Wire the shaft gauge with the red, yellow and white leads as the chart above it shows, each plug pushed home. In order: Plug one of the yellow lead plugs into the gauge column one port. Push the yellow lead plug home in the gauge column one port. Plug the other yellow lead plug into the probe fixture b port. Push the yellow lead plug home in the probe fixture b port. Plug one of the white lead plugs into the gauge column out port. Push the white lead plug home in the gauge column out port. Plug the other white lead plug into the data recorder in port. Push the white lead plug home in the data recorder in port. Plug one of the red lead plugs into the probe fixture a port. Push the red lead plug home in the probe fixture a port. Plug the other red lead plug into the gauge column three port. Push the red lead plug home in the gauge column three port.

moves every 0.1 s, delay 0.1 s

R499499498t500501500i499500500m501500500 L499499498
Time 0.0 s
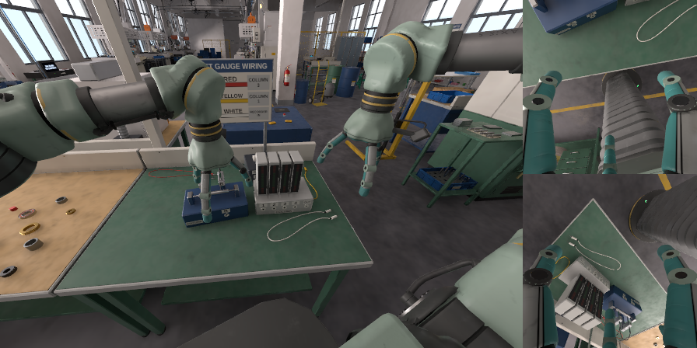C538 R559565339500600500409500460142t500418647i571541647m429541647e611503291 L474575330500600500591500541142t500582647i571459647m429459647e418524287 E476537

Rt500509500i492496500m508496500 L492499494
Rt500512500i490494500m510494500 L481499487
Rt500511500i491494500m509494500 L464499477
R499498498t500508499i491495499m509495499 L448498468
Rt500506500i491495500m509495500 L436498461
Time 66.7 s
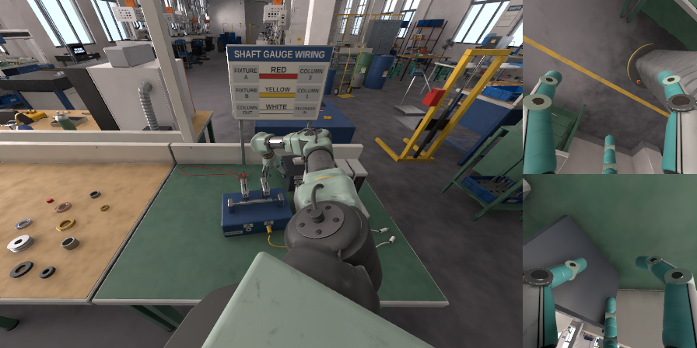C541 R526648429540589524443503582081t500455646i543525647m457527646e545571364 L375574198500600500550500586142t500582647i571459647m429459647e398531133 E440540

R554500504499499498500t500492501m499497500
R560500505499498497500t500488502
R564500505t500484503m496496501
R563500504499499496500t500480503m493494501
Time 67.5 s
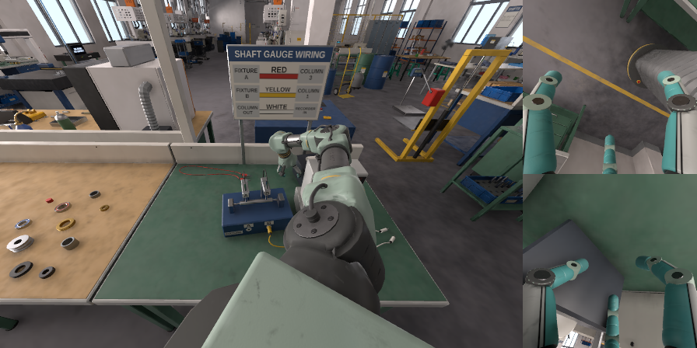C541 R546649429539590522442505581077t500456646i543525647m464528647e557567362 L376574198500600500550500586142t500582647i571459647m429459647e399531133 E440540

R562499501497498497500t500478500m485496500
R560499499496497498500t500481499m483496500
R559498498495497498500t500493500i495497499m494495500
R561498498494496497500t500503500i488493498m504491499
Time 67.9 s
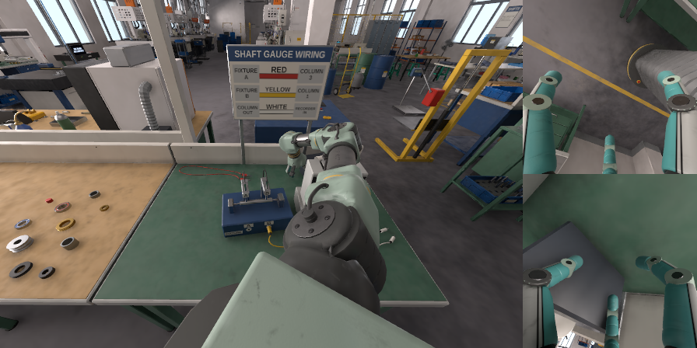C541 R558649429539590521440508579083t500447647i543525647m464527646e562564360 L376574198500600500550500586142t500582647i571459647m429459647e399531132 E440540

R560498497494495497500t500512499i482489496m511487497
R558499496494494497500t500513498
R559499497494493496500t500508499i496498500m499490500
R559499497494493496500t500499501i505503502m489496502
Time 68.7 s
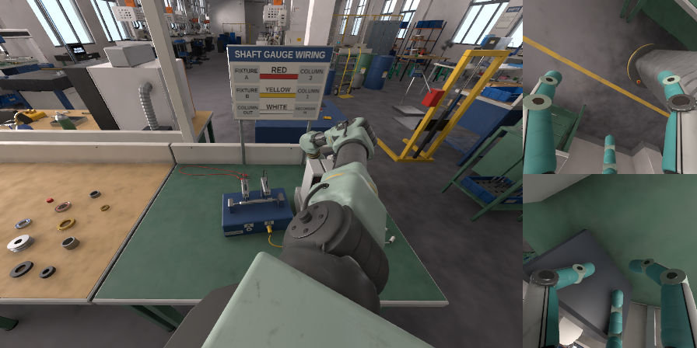C541 R579649426540590516431518570055t500467643i534520646m480526643e568560357 L376574198501600500550500586142t500582647i571459647m429459647e399531133 E440540

R555498497494496496500t500485503
R546499499t500487502i503502500m480495503
R542499500496499497500i502502500
R536498502i502501500m481493503
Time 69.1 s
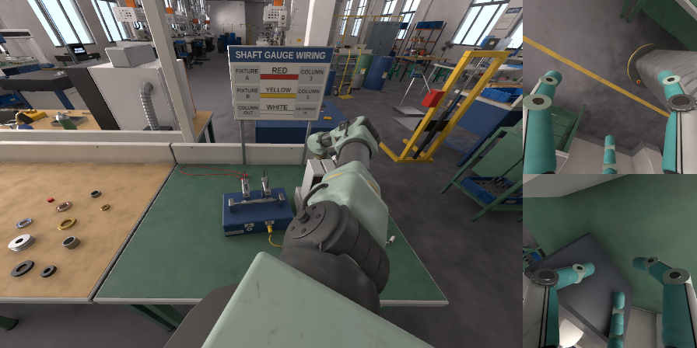C541 R588649425540591514426522564063t500467644i540523647m477531644e571559358 L376575198501600500550499586142t500582647i571459647m429459647e399531134 E440540

R529497503t500484503i502501500
R518494505m481492503
R509490506t500483503
R502486507
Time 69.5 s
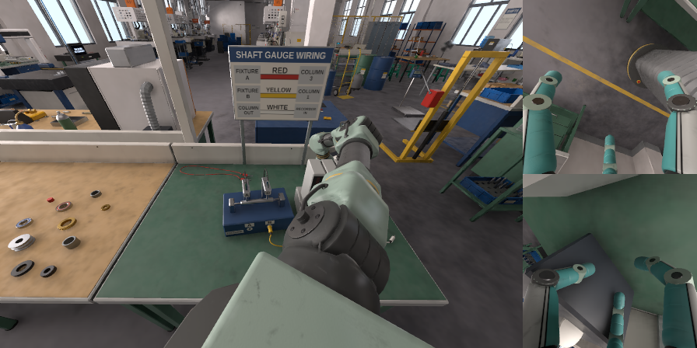C541 R590649424540591514425523563064t500467643i542524647m476532644e571559357 L377575199501600500550500586142t500582647i571459647m429459647e399531134 E440540

R497482507
R495478506
R495477505
R498482503
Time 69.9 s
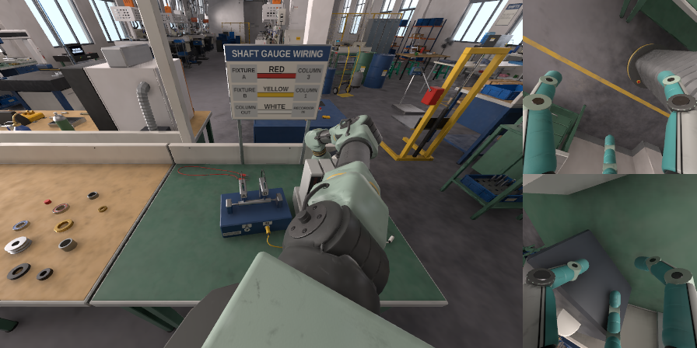C541 R585647424541590512426525563069t500457646i542524647m474525646e568558356 L375574198500600500550500586142t500582647i571459647m429459647e397531132 E440540

hold
R501493501m488502500
Rt500499500i501501500m486503500
Rm484503499
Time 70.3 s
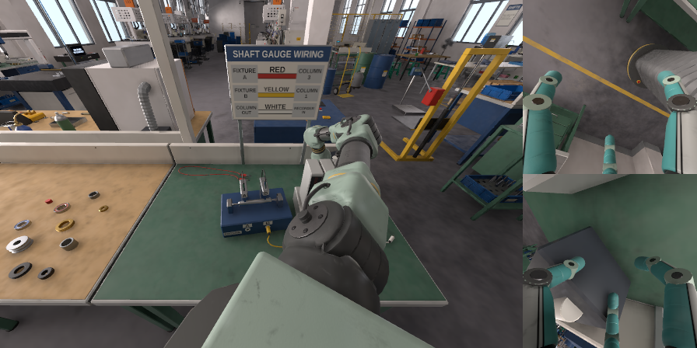C541 R584643425542590512427526563076t500451646i542524647m468525646e568558356 L375574198500600500550500586142t500582647i571459647m429459647e397531133 E440540

Rm483503499
Rt500504500i496498500m497494500
Rt500505500m500494500
R503498500t500505500i496497500
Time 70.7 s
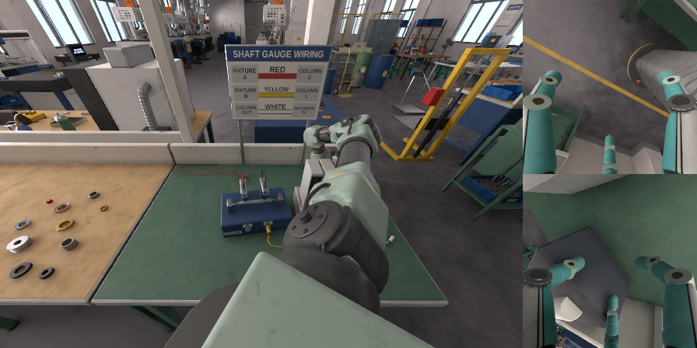C541 R584643425542590512427526563077t500452646i541524647m466525646e568558356 L375574198500600500550500586142t500582647i571459647m429459647e397531133 E440540

R503498499501502500500t500505500i496497500m501494500
R503499498t500505500i496497500m501494500
R503500497501503500500t500505500i496498500m501494501
R502500497501504500500t500505500i496498500m501494501
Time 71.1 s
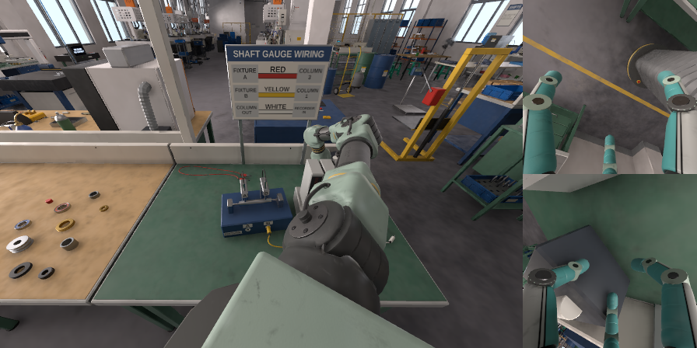C541 R584643425542590512427525564066t500458646i537521647m469523646e568557356 L375574198500600500550500586142t500582647i571459647m429459647e397531133 E440540

R502501496501505500500t500504500i496498500m502494500
R501502496502506501500t500505500i496498500m502494500
R501502496502506501500t500505500i496498500m503494500
R501503496503507501500t500504500i496497500m502495500
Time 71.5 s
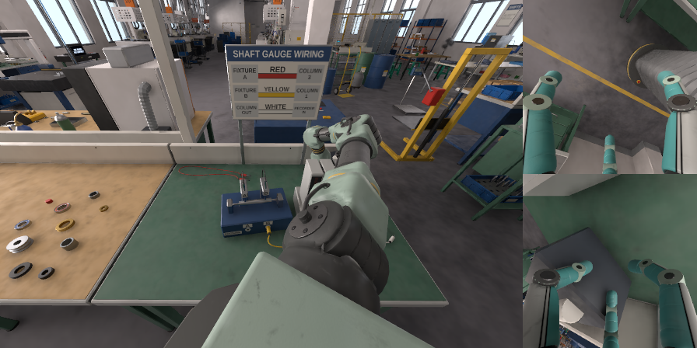C541 R584643425543590512430525566058t500463646i533519647m472520646e568558356 L375574198500600500550500586142t500582647i571459647m429459647e397531133 E440540

R501503496503507501500t500504500i496497500m503496500
R500503496503508501500t500504500i496497500m503496500
R500504495503508501500t500504500i495498500m503496500
R499504495503509501500t500504500i495498500m503496500
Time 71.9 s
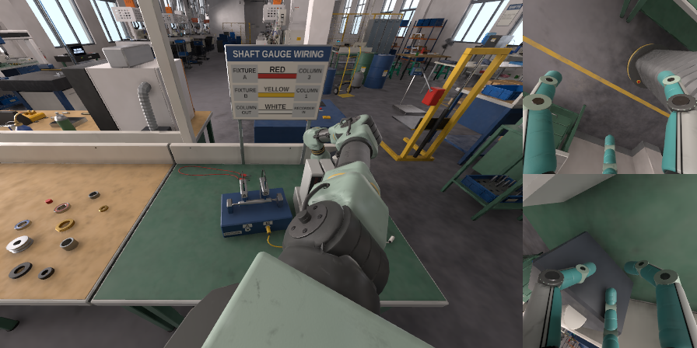C541 R584645424543590511435522573045t500469646i528516647m476516646e568558356 L375574198500600500550500586142t500582647i571459647m429459647e397531133 E440540

R499505495504510501500t500504500i495498500m503497500
R498505495504510500500t500504500i496497500m504497500
R498506494505511500500t500504500i496497500m504498500
R497506494505511500500t500504500i496497500m504498500
